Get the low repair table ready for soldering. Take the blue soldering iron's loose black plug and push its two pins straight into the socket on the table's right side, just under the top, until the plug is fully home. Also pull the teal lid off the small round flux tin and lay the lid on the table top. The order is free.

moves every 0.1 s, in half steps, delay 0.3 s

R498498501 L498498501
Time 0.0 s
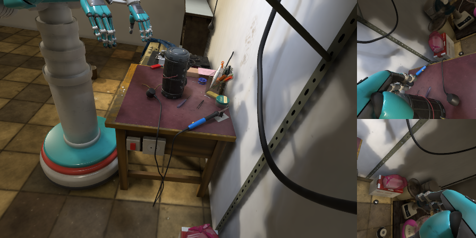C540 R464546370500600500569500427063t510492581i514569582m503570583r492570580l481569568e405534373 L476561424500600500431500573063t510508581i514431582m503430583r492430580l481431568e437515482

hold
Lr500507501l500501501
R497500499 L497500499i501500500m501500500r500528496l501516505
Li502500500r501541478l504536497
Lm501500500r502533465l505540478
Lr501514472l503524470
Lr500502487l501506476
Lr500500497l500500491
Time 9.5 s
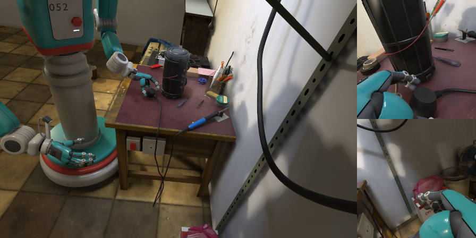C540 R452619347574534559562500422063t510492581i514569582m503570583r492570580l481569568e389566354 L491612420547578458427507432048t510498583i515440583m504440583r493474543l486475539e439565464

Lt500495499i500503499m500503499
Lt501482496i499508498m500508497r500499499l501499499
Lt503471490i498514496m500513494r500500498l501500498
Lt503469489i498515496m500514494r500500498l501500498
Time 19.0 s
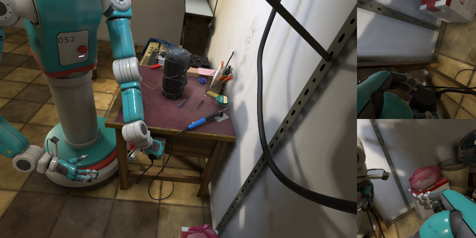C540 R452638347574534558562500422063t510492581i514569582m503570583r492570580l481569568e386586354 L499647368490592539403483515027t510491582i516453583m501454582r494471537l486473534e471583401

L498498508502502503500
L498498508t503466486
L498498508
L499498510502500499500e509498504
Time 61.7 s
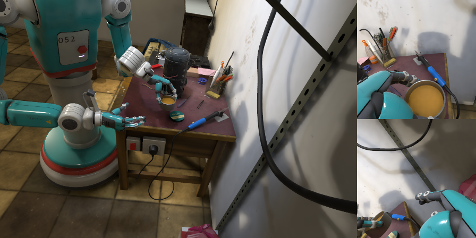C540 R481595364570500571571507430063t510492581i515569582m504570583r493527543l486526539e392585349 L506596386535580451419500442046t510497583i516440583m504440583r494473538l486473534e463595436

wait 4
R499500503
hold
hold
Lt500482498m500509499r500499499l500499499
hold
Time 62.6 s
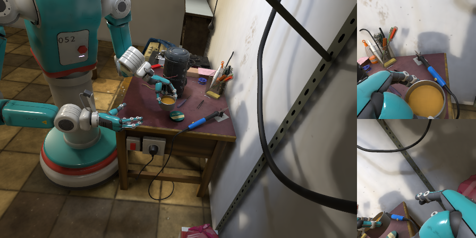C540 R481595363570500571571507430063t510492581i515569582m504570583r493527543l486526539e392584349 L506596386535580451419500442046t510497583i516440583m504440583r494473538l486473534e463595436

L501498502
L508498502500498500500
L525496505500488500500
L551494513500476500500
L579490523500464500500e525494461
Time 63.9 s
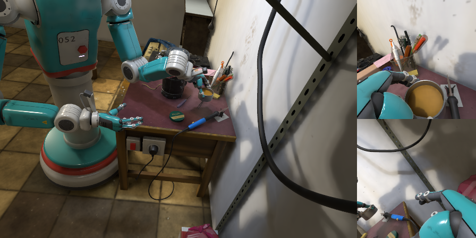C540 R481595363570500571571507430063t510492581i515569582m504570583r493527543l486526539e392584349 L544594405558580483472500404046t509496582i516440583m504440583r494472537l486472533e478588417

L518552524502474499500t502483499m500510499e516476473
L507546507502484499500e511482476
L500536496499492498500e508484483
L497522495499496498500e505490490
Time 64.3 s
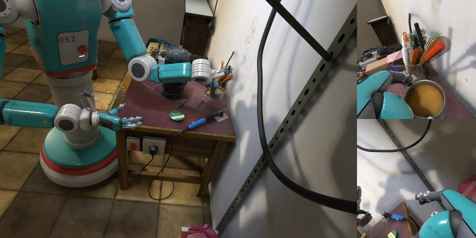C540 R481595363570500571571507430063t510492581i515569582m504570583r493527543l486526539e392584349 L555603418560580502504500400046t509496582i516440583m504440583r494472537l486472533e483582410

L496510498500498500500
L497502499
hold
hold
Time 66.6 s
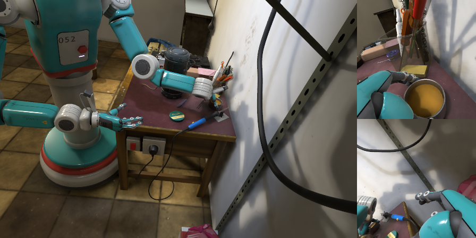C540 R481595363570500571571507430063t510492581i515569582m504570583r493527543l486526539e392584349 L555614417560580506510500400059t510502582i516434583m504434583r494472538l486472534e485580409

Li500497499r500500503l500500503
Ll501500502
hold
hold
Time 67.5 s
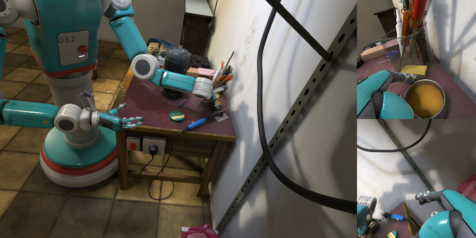C540 R481595363570500571571507430063t510492581i515569582m504570583r493527543l486526539e392584349 L555613417560580506509500400063t510508581i516432582m505430583r494473543l486474539e484580409

L446452442499530498500e448528497
L435450432498536497500e445532511
L432452434498538494500e455530522
L433454440496538490500e464528530
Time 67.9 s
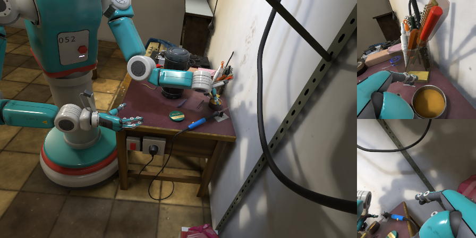C540 R481595363570500571571507430063t510492581i515569582m504570583r493527543l486526539e392584349 L551605412560580500500500400063t510508581i516431582m505430583r494473544l486474539e477584407

L433454448495538489500e476522537
L435454451495536489500e490518540
L435456451495536489500e499512536
R501498502 L434456452494536487500e492508521
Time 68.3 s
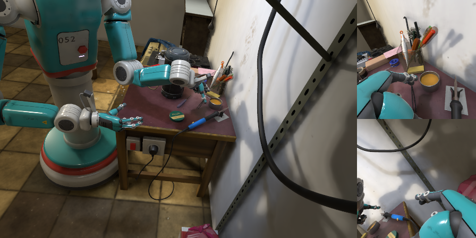C540 R481595363570500571571507430063t510492581i515569582m504570583r493527543l486526539e392584349 L537595398562576482473499404063t510508581i516431582m505430583r494473544l486474539e468590414

L438456454494536487500e485504507
L450464463495530492500
L464474473496522493500
L480486487
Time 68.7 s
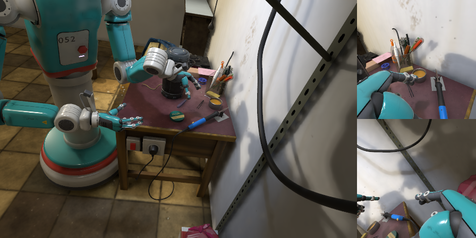C540 R481595363570500571571507430063t510492581i515569582m504570583r493527543l486526539e392584349 L523585387561570463448499414063t510508581i516431582m505430583r494473544l486474539e466592419

hold
hold
L501498502500500500500
hold
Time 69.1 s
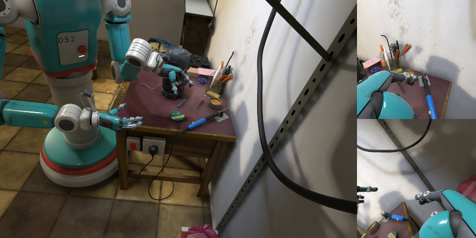C540 R481595363570500571571507430063t510492581i515569582m504570583r493527543l486526539e392584349 L516581382558566453438500422063t510508581i516431582m505430583r494473544l486474539e464593418

hold
hold
hold
hold
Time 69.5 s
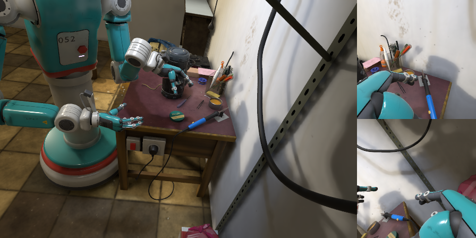C540 R481595363570500571571507430063t510492581i515569582m504570583r493527543l486526539e392584349 L517581382558567453438500422063t510508581i516431582m505430583r494473544l486474539e464592418

hold
hold
hold
hold
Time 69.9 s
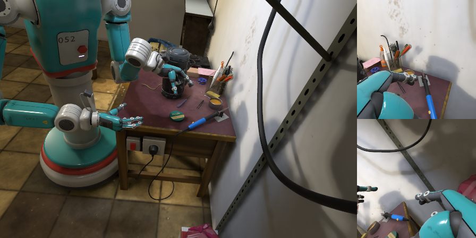C540 R481595363570500571571507430063t510492581i515569582m504570583r493527543l486526539e392584349 L517581382558567453438500422063t510508581i516431582m505430583r494473544l486474539e464592418

done
